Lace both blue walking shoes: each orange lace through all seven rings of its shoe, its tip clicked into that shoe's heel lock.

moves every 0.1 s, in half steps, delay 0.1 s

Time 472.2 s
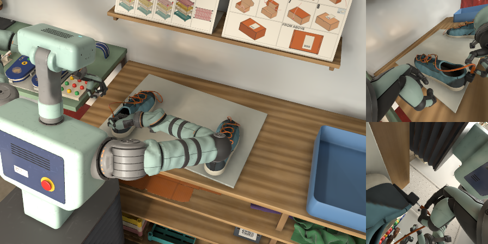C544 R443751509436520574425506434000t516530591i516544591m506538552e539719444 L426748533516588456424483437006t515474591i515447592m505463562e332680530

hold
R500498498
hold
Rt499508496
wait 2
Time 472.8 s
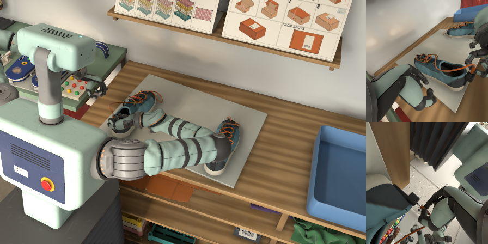C544 R443751509436520574425506434000t516530591i516545592m506538552e539719444 L426748533516588456424483437006t515474591i515447592m505463562e332680530

R500502498t501510495i502491495
R500506498i502491494
R502508498t501511494i502490493
R502510498t502513492i503488491
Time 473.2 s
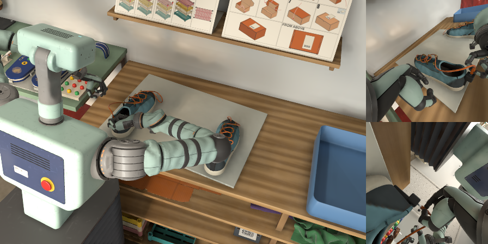C544 R443752509436520574425506434000t515530591i516545592m506538552e538720444 L426748533516588456424483437006t515474591i515447592m505463562e332680530

R500510500t502515491i503486490
R500510500t503517489i504484488
R500512498t503519488i504483486
R500512500t505520486i505481484
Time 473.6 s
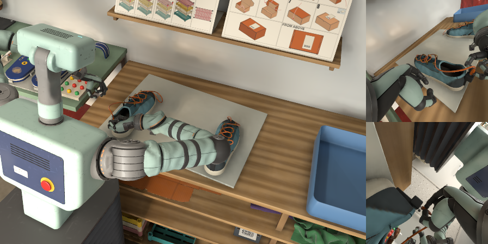C544 R443754509436520574425507434000t513531591i516545592m506538552e538721444 L426748533516588456424483437006t515474591i515447592m505463562e332680530

R500510500
hold
R500504498i505482485
R500504498
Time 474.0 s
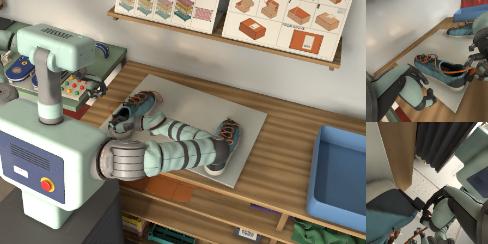C544 R443755509436520574425506434000t513531591i516545592m506538552e538722444 L426748533516588456424483437006t515474591i515447592m505463562e332680530

hold
hold
R500504498
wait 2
R500498498
R500492498
R500490498
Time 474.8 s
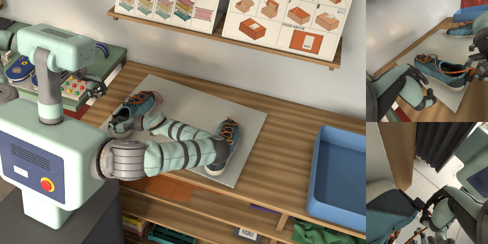C544 R443755509436520574425506434000t513531591i516545592m506538552e538722444 L426748533516588456424483437006t515474591i515447592m505463562e332680530

R500488498t505519487i504483486
Rt505515491i503486490
Rt504511494i502490494m500500499
R499494496i502490493
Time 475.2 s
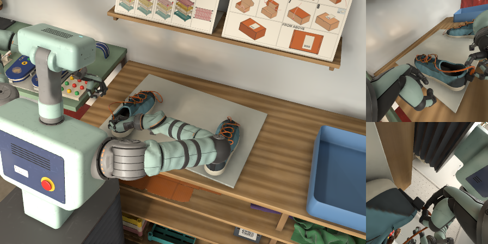C544 R443754509436520574425506434000t514531591i516545592m506538552e538721444 L427748533516588456424483437006t515474591i515447592m505463562e332680530

Rt504512493i502489493
Rt503510494i502491494
Rm500500501
hold
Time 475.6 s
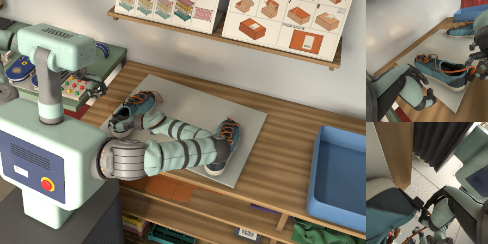C544 R443754509436520574425506434000t515530591i516544592m506538552e538721444 L426748533516588456424483437006t515474591i515447592m505463562e332680530

hold
R500502498 L497486503t499506500i499495500
R500504498t502508496i502493496 L492474508t499511501i498489500
R500502500t501503499i501498499 L487464513t498516500i498485499
R502498498t500499500i499500500 L484458518t499516505i499483505
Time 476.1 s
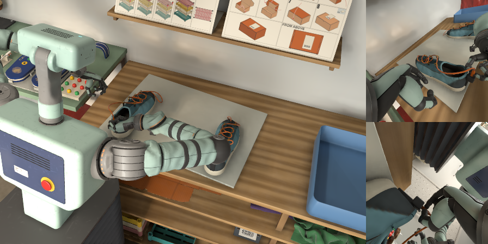C544 R443754509436520574425506434000t516530591i516545592m506538552e538721444 L426746534516588456424483437013t514478591i514443592m505463562e331679529

R511488487500502500500t499498500i497501499 L482456520t499516510i499482512
R520474479498504502500t500497500i499502499 L482456520t500516512i500485513
R521462477491510506500t499497500i499503500 L486458518t500516507i500486505
R520452479482516512500t499493500i499509500m500499504 L489464513t501512502
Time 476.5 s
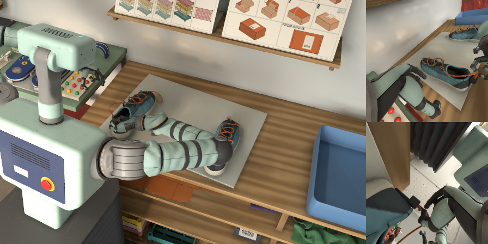C544 R446752507437520575424505435001t515529591i516546592m506538552e540720440 L422737539516588456424483437045t513499601i512419604m505463563e327677525

R517448484479522517500t500495500m500500505 L490474508t500506500
R518448488480524519500t500501500i500503500m500500505 L493482506
R524442488478524519500t499498500i499505500m500500505 L498490502t499501500i500496499
R532436487478524519500t499492501i499509500m500499504
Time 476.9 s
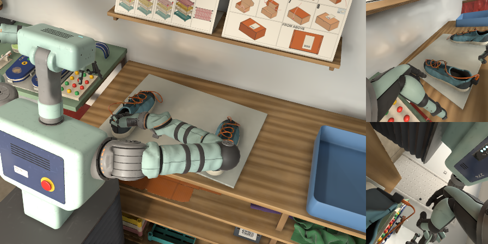C544 R450742503447525581415488448009t515524591i515554592m506538557e544715432 L420731542516588456424483437059t513510603i513415605m505463563e325676524

R538436485481522517500t498486500i498514500m500499504 L500496498
R538438487485520514500t499484504i499517505
R529452491488514511500t499484508i499518511
R519470494494508508500t500484512i500518512
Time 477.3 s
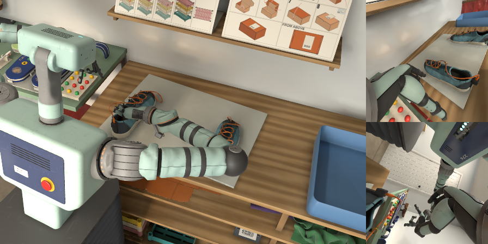C544 R458729501457532585411470466027t513512592i513567593m506537562e547708420 L420731542516588456424483437061t513511603i513412604m505463563e325676524

R510484498497504505500t502482508i500513507
Rt501488503
Rt499494500i500503499
R500496498t498498499
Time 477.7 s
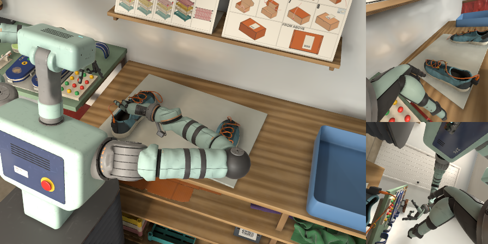C544 R461725500459534585411466471057t514492604i513587604m506537562e548706417 L420731542516588456424483437061t513511603i513412604m505463563e325676524

Rt499499500
hold
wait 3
R498498498 L498498498
hold
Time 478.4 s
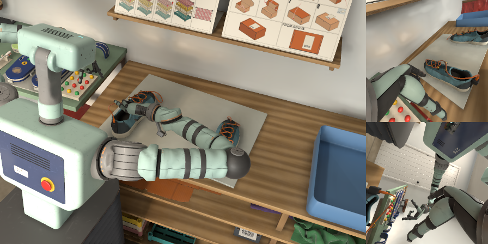C544 R461725500459534585411466471059t513490603i513587605m506537562e548706417 L420731542516588456424483437061t513511603i513412604m505463563e325676524

hold
hold
hold
hold
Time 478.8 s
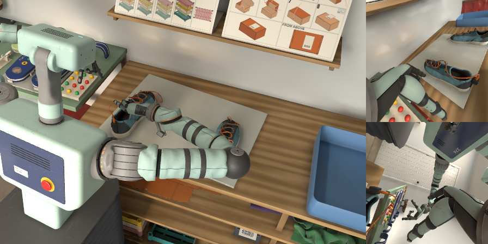C544 R461725500459534585411466471059t513490603i513587605m506537562e547706417 L420731542516588456424483437061t513511603i513412604m505463563e325676524

hold
hold
hold
hold
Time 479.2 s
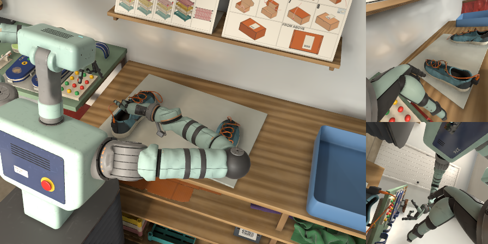C544 R461725500459534585411466471059t513490603i513587605m506537562e547706417 L420731542516588456424483437061t513511603i513412604m505463563e325676524

done
